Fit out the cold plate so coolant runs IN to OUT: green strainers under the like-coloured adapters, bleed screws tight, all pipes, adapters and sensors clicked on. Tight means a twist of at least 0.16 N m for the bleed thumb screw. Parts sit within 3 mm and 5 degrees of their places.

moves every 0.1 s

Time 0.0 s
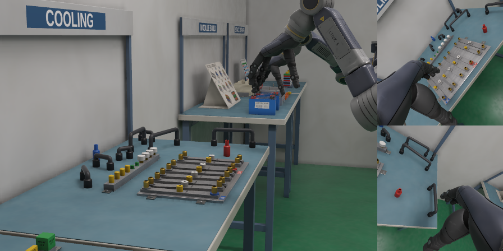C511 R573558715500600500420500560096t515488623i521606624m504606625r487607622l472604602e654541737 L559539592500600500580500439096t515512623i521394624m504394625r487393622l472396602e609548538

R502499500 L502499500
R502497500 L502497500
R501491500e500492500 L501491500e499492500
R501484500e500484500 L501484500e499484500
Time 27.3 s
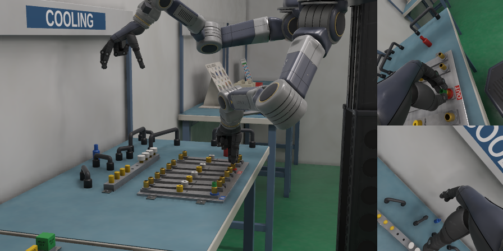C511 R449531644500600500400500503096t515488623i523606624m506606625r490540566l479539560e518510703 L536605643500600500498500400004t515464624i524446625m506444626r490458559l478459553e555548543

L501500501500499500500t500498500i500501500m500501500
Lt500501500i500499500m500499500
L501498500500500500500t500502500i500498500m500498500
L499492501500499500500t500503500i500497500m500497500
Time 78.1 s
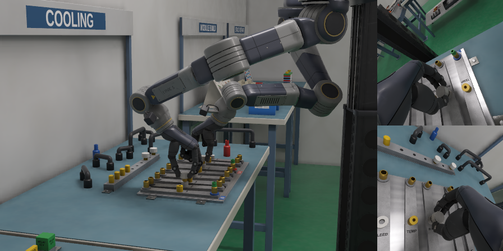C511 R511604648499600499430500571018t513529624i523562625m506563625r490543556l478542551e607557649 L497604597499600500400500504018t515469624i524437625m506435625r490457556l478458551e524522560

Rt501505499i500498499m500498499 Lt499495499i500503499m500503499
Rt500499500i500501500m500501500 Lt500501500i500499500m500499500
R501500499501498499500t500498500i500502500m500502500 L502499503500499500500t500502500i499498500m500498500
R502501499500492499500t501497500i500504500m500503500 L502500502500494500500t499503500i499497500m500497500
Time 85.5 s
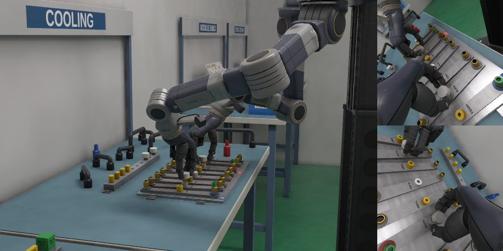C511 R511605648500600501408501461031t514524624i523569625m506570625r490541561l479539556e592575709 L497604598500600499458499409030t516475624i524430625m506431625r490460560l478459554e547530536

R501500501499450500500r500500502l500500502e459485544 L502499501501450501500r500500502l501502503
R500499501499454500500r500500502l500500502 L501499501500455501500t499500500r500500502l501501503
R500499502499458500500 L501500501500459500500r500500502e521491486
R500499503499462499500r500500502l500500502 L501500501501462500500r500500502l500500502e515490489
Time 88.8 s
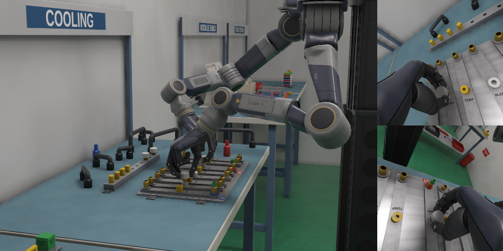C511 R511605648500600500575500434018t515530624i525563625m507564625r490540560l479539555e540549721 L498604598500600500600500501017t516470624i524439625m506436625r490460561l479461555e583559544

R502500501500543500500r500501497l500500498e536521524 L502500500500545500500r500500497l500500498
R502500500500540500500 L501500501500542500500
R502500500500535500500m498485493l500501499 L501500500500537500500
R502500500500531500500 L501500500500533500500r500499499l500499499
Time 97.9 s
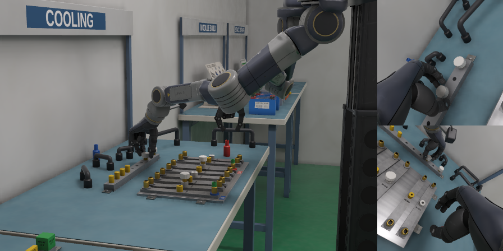C511 R536587681500600499402500522035t515522624i523571625m507572626r490540566l479539560e589555747 L464607670500600500570500429029t515475624i524431625m506431625r490459566l479461559e528545588

Lt500496500i500505500m500505500
Lt499496500i500505500m500505500
Lt499496500i500506500m500505500
Lt500501500i500506500m500499500
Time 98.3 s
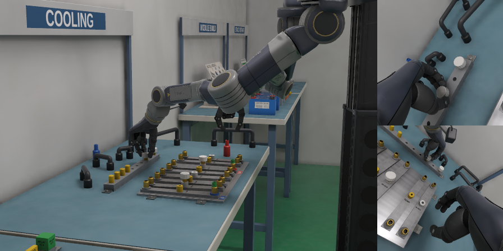C511 R536587682500600499402500522035t515522624i523571625m507572626r490540566l479539560e589555747 L464607670499600500570500429021t515473625i524437626m506435626r490459566l479461559e528545588

Lt500494498i499502499m500503498
Lt501485496i498505498m500507497r500500497l500500498
Lt502481494i498506497m500509497
L501498499t502483495r500500497l501500497
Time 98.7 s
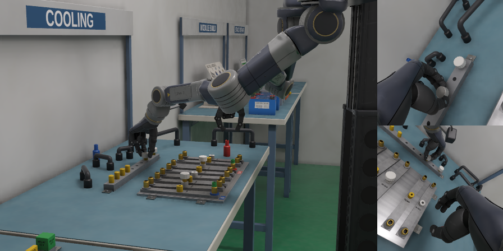C511 R536587682500600499402500522035t515522624i523571625m507572626r490540566l479539560e589555747 L464607670500600500570500429019t515471624i523438625m507436625r490459564l479461558e528545588

L501493499i499507498r500500497
L502487498t501485496i499508498l501499497
L507484493500496500500r500500497
L513483486500492500500
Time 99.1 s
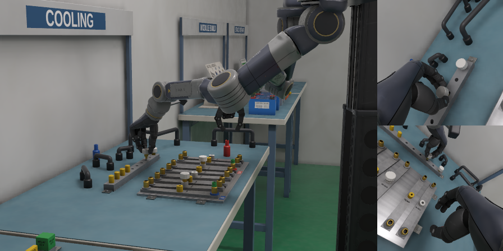C511 R536587682500600499402500522035t515522624i523571625m507572626r490540566l479539560e589555747 L465602669499600500572500430019t515471624i524438625m507436625r491460561l480460555e528545586

L522485475500488500500m499509497r500500497l500500498
L530487466500484500500t501482494i499508497m499510496l500500498e521517467
L534490462500482500500t502479494i499509497m499511496r499499497e527520468
L534494461500483500500t502477492i498510496m500512495l500499499e532522473
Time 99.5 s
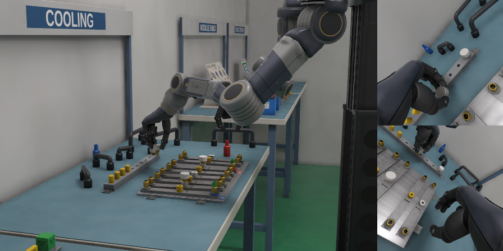C511 R536587681500600499402500522035t515522624i523571625m507572626r490540566l479539560e589555747 L476597656499600500585501448018t515471624i524439625m506436625r490459558l479460552e537552573

L534496461500483499500e536522478
L535498462500482499500r500499499l500499499e539522483
L535500462499483499500m499512495l500499499
L535503461499483499500
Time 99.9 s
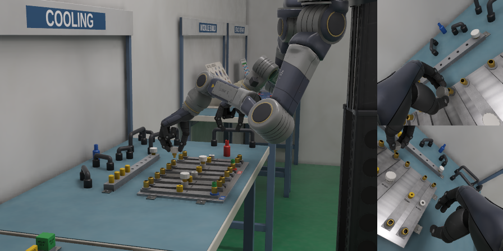C511 R536587681500600499402500522035t515522624i523571625m507572626r490540566l479539560e589556747 L489596641499600501595502469018t516470624i524438625m507436625r490458557l479459551e555562564

L534506462499483499500r500498499e551518494
L531508465499484499500e548512494
L523511475499488499500e534506495
R501500500 L515513485499490499500
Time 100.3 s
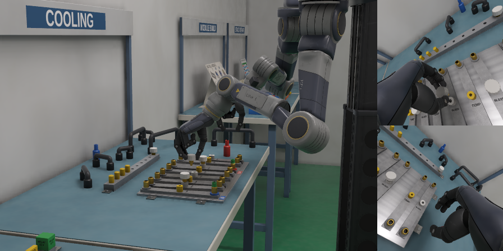C511 R536587681500600499402500522035t515522624i523571625m507572626r490540566l479539560e589555747 L502598626499600501600501494018t516470624i524438625m506436625r490457556l478458551e575568561

L507509493499487499500t501482494i499508498m500510496
L503504498500484499500t500485495i499506498m500509496
L502501500500489500500
hold
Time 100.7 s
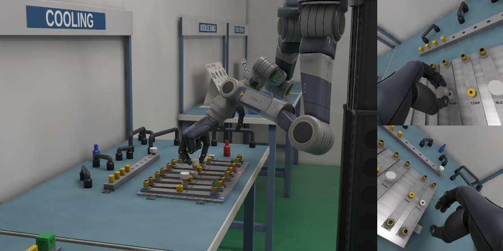C511 R536587682500600500402500522035t515522624i523571625m507572626r490540566l479539560e589555747 L505601623499600501599501514018t515471624i524438625m506436625r490457556l478458551e579571567

hold
hold
L501501500499500499500
L501501501
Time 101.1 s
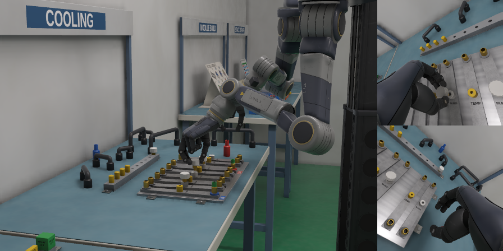C511 R536587681500600500402500522035t515522624i523571625m507572626r490540566l479539560e589555747 L505601623499600500599501515018t515471624i524438625m506436625r490457556l478458551e579571567

L501502502
L500503500
L501505500
L501505499
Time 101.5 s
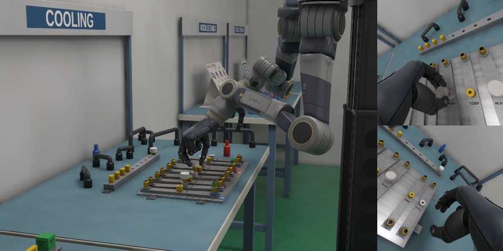C511 R536587681500600499402500522035t515522624i523571625m507572626r490540566l479539560e589555747 L505602624500600500599500515018t515471624i524438625m506436625r490457556l478458551e579571568

L501503499
Lt501483495i499508498m499511496
Lt501480494i499509498
Lt501478493i498510497m499512495
R499500499
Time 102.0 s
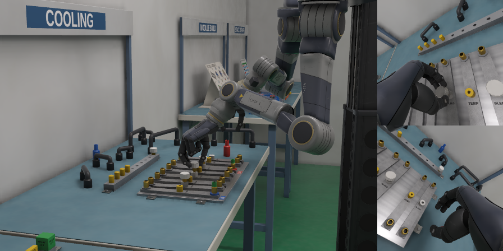C511 R536587682500600499402500522035t515522624i523571625m507572626r490540566l479539560e589555747 L505603624500600500599500515018t515470624i524438625m505436625r490457556l478458551e579571567

R490500501500499500500 Lt501479493m500513495
R478500502500498500500
R464501503500496500500e497511488
R453502504500496500500e491513484
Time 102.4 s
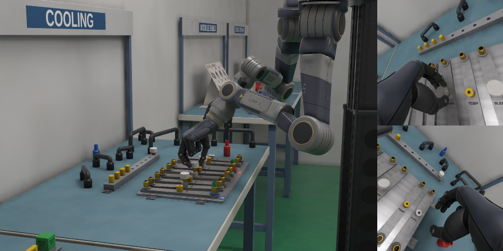C511 R524587683500600500402500518035t515522624i523571625m507572626r490540566l479539560e589558744 L505603624500600500599500515018t515470624i524438625m506436625r490457556l478458551e579571567

R448504505500496500500
R447505506500495501500
R447507506500495501500
R448508506500496501500e469495498
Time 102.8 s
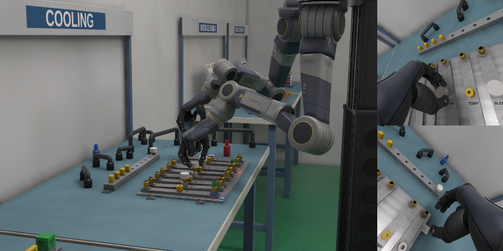C511 R500590686501600500401501511035t515522624i523571625m507572626r490540566l479539560e579561739 L505603624500600500599500515018t515470624i524438625m506436625r490457556l478458551e579571567

R448511505500496501500e467490501
R448512505500496502500e467488501
R449515506500496502500e468487499
R453517506500496501500
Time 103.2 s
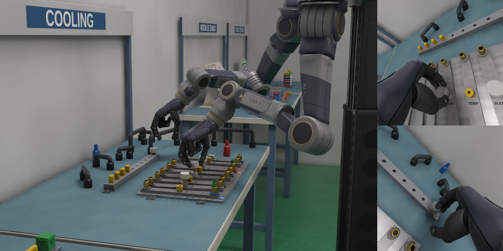C511 R480596688501600499400501506035t515522624i523571625m507572626r490540566l479539560e565556739 L505603624500600500599500515018t515470624i524438625m506436625r490457556l478458551e579571567

R464515504500496501500
R476511502
R489506501
R497501500
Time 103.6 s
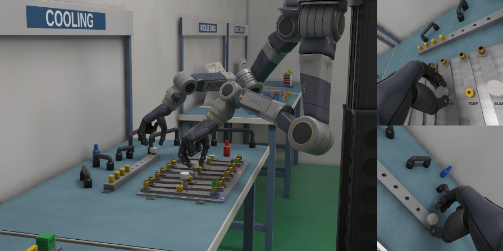C511 R468601689500600499400500502035t515522624i523571625m507572626r490540566l479539560e558553737 L505603624500600500599500515018t515470624i524438625m506436625r490457556l478458551e579571567

hold
hold
R502505499501499501500
R503511498501498501500
R503513498
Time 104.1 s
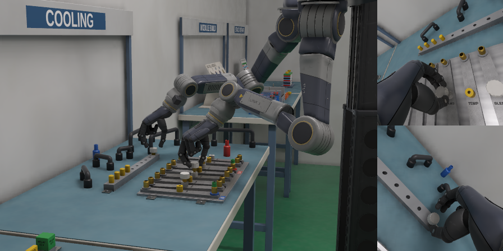C511 R469604689499600500400499501035t515522624i523571625m507572626r490540566l479539560e559554737 L505603624500600500599500515018t515470624i524438625m506436625r490457556l478458551e579571567

R502512499
R501507500
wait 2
R501499499
Lt500479493
hold
R500498499
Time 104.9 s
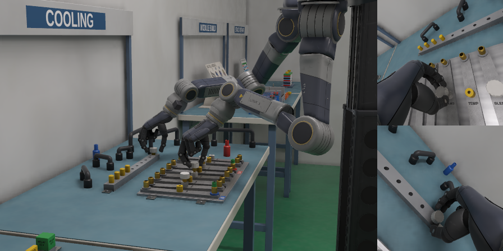C511 R469607689499600500400499500035t515522624i523571625m507572626r490540566l479539560e560555736 L505603624500600500599500515018t515470624i524438625m506436625r490457556l478458551e579571567

hold
R501499499
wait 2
Rt500505500i500496500m500494500
hold
